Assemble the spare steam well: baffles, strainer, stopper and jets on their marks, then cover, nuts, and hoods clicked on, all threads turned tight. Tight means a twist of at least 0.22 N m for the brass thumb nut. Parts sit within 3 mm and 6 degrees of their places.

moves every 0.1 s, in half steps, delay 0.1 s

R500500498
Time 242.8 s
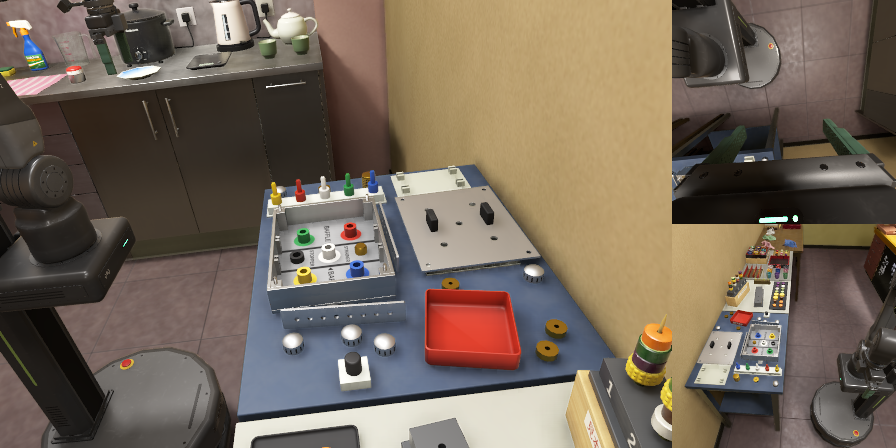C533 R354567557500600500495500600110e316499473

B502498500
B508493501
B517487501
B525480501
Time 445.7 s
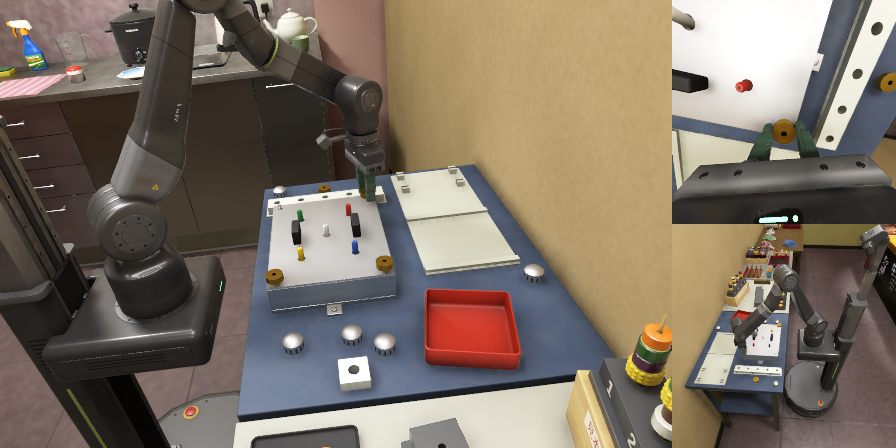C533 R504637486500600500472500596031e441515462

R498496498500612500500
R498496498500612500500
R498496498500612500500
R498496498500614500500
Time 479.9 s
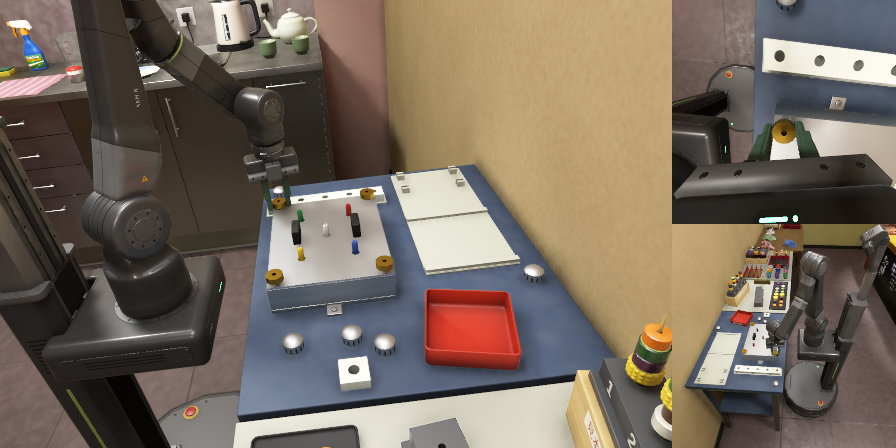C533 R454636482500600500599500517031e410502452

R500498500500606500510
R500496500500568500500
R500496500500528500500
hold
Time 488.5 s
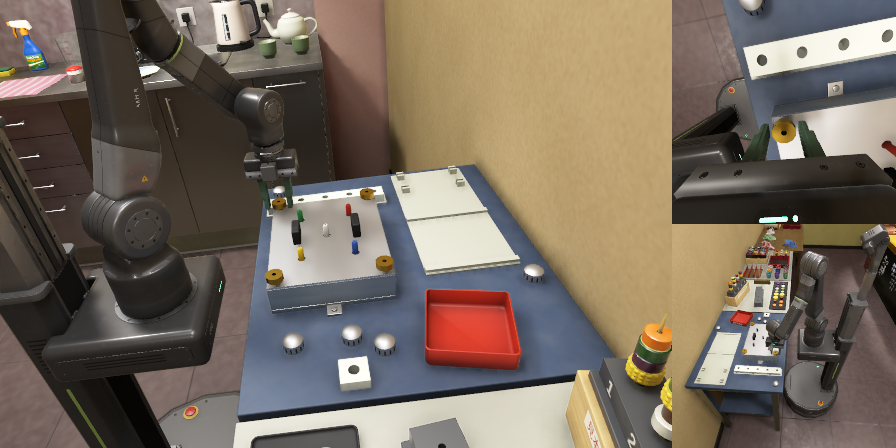C533 R454637482500600500600500510041e410502452

R500498498500388500500
R498498498500388502500
R498500498500388502500
R500500500500388500500
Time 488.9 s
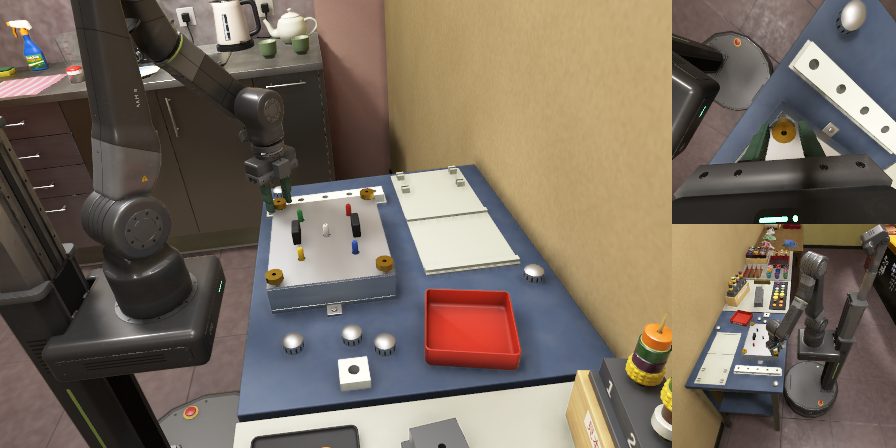C533 R454636482500600500559500580041e410502452

R500500498500388500500
R500500498500388500500
R500500498500388500500
R500498500500388500500
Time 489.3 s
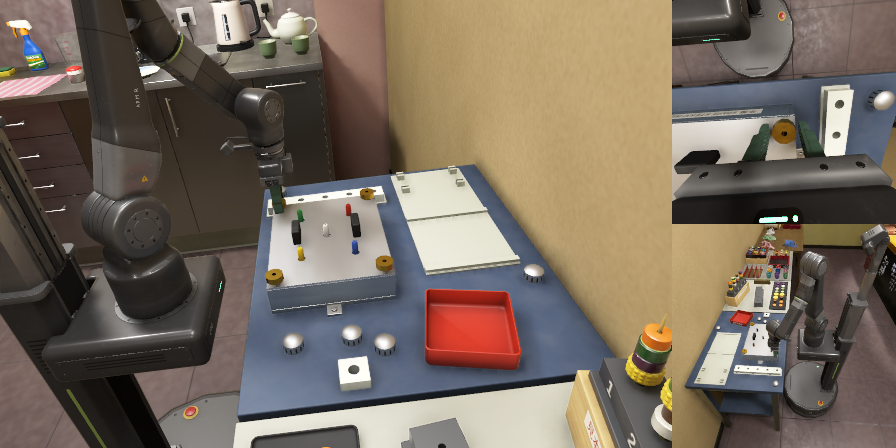C533 R454637482500600500491500600041e410502452

R498498500500388500500
R498500498500388500500
R500500498500388500500
R500500498500388500500
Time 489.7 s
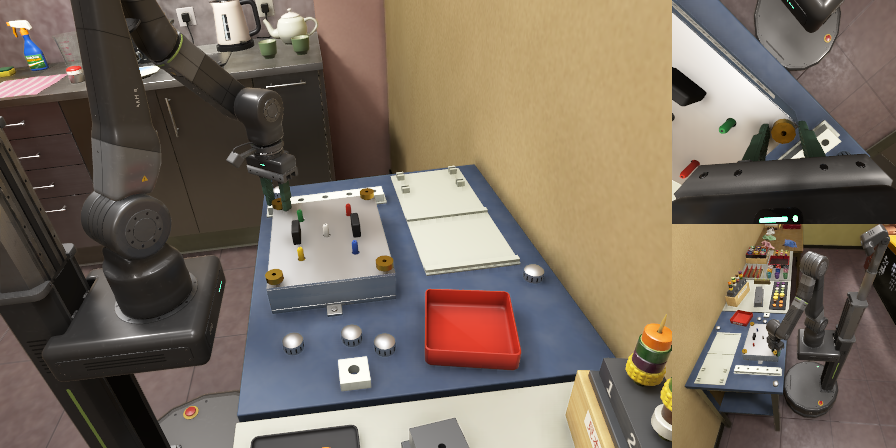C533 R454637482500600500414500551041e410502452

R500500498500388500500
R500500498500388500500
R500500500500388500500
R498498500500388500500
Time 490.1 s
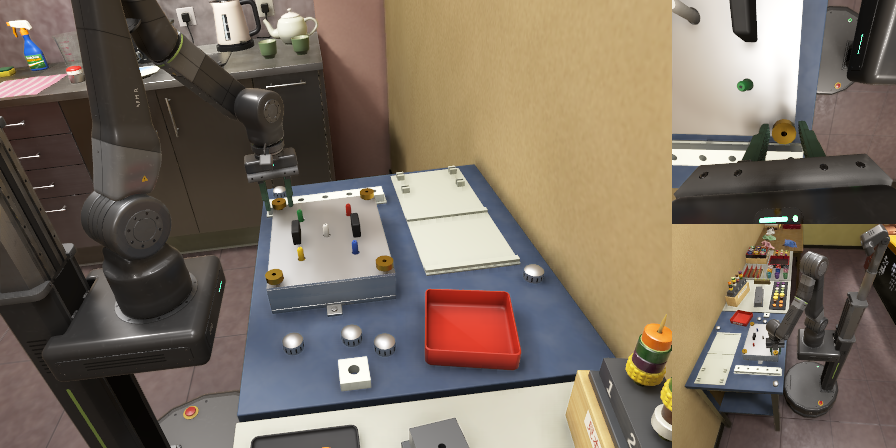C533 R454637482500600500404500471041e410502452

R498498498500388500500
R500500498500388500500
R500500498500388500500
R500500500500388500500
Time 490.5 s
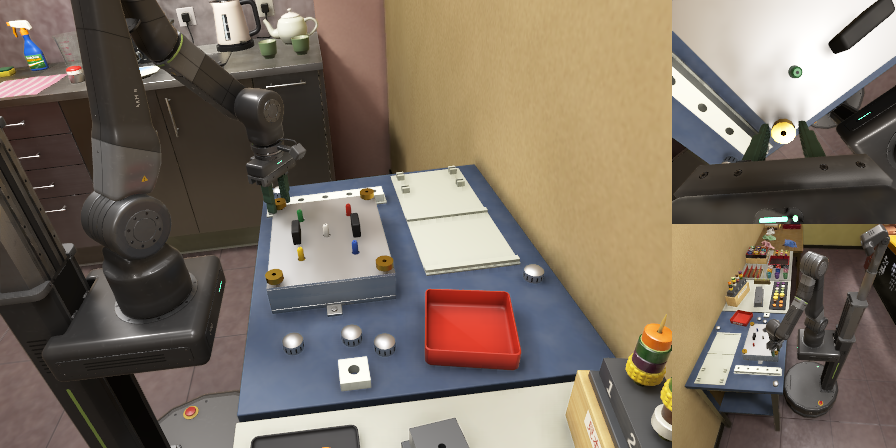C533 R454637482500600500448500414041e410502452

R500500498500388500500
R500500498500388500500
R500498498500394500460
R498498500500430500500
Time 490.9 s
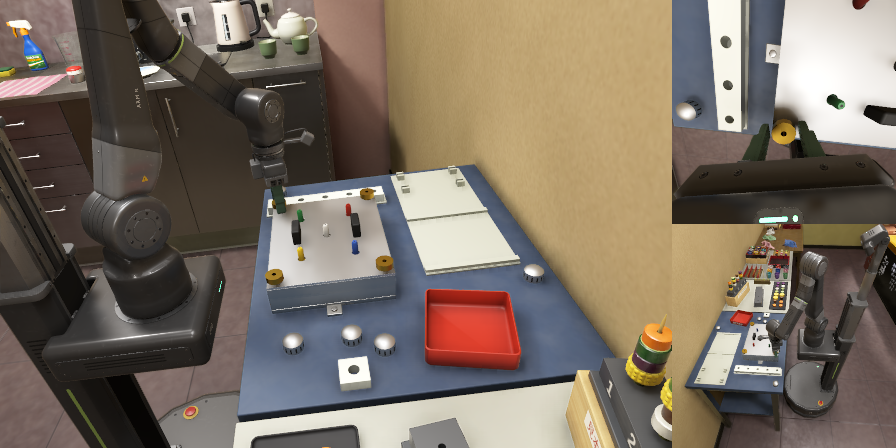C533 R454637482500600500529500404041e410502452

R498500500502470500500
hold
hold
hold
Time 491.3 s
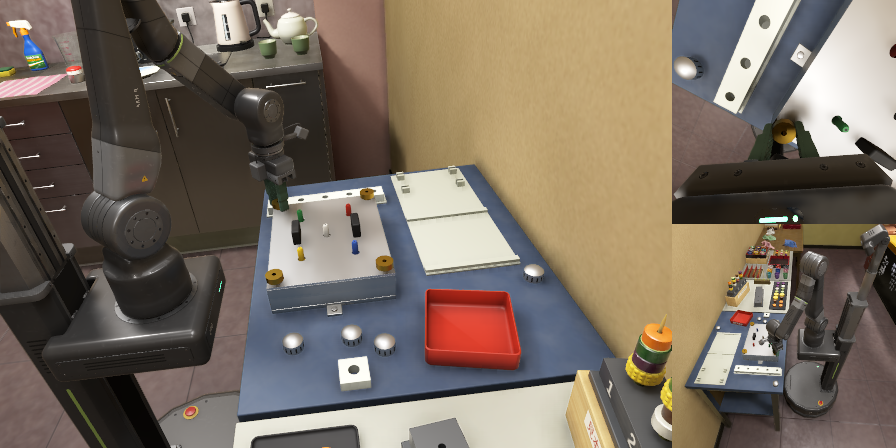C533 R454637482500600500566500425031e410502452

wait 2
R500500498500546500500
R500500498500592500500
R500500498500610500500
R500500498500612500500
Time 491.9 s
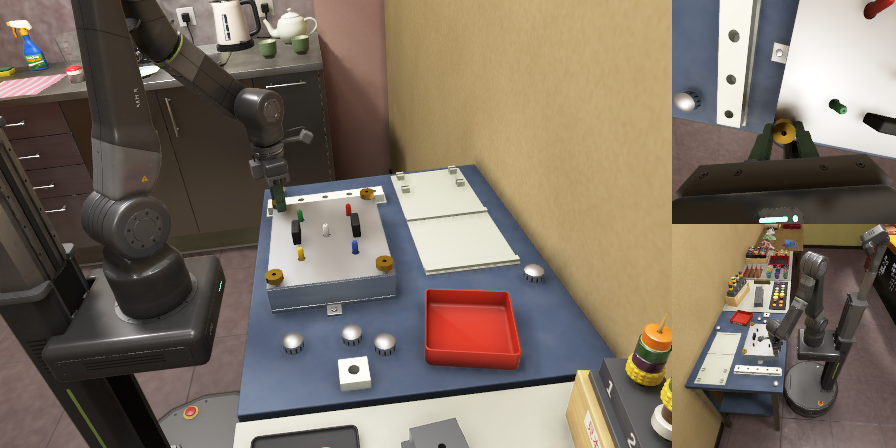C533 R454637482500600500528500404031e410502452

R500500498500612500500
R500500498500612500500
R500500498500612500500
R500500498500614500500
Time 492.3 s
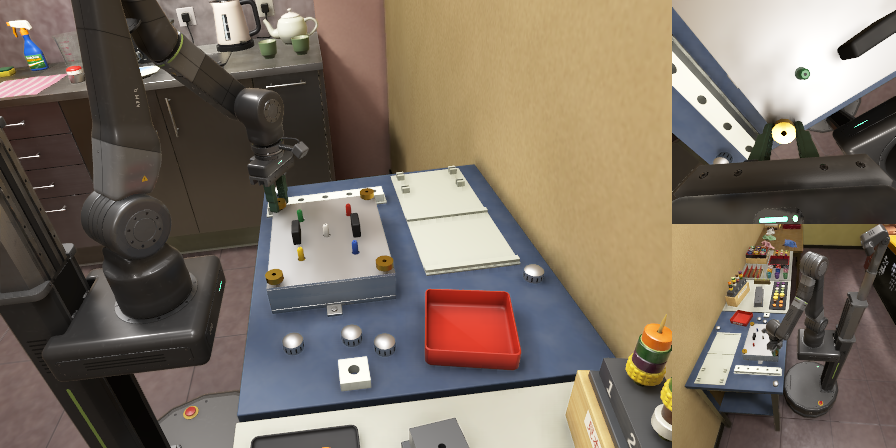C533 R454637482500600500448500415031e410502452

R500500498500614500500
R500500498500612500500
R500500498500612500500
R500500498500612500500
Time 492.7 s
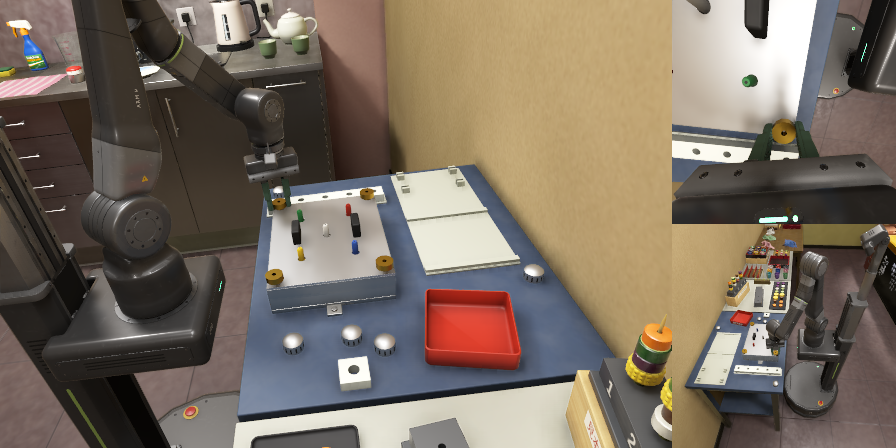C533 R454637482500600500402500482031e410502452

R500500498500612500500
R500500498500612500500
R500498498500612500500
R500498498500612500500
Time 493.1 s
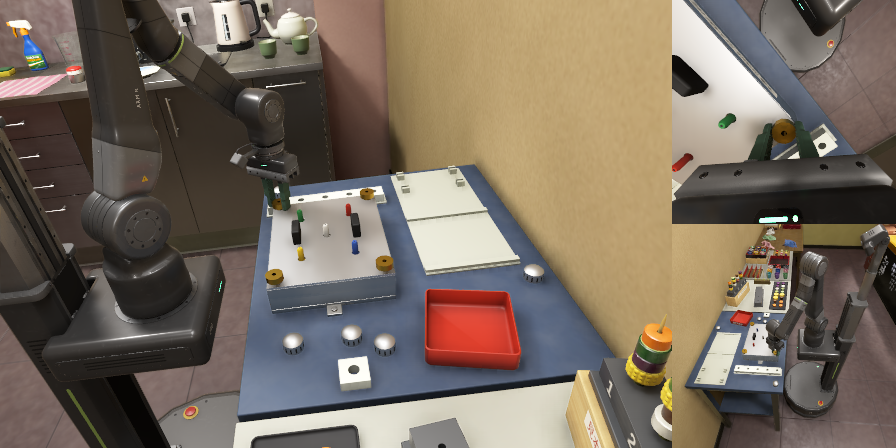C533 R454637482500600500420500560031e410502452

R500498498500614500500
R498498498500614500500
R498498498500612500500
R498498498500612500500
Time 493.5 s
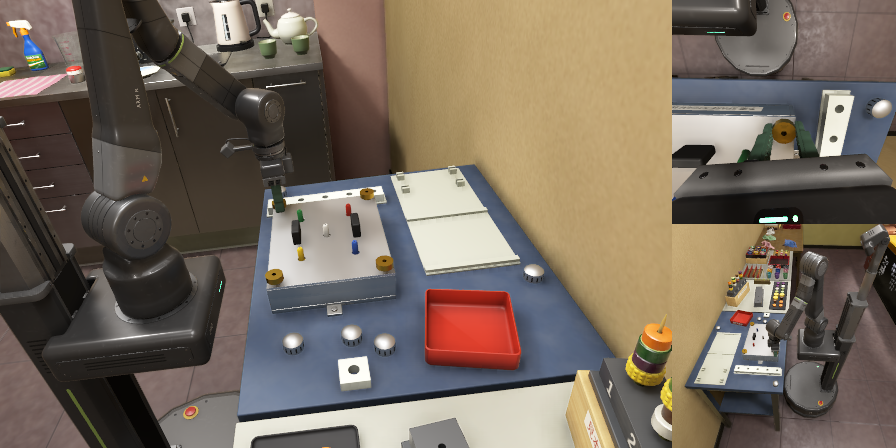C533 R454637482500600500492500600031e410502452

R498498498500612500500
R498498498500612500500
R500498498498612500500
R500498498498612500500
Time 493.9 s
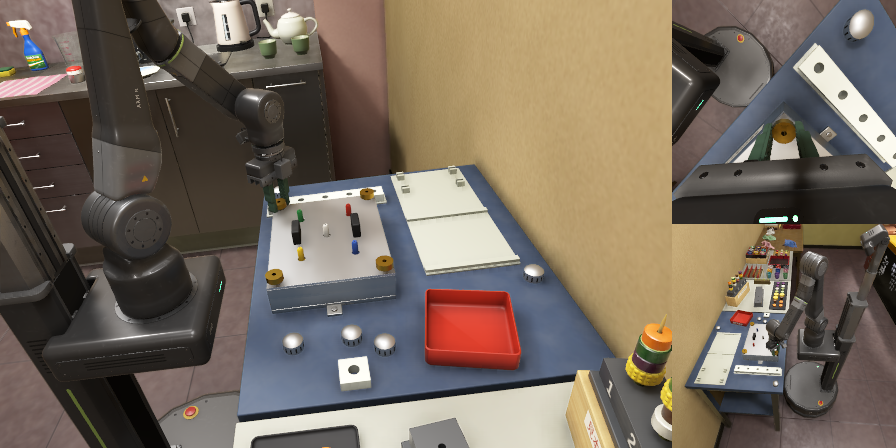C533 R454637482500600500568500573031e410502452

R500498498500612500500
R500498498500612500500
R500498498500614500500
R500498498500606500510
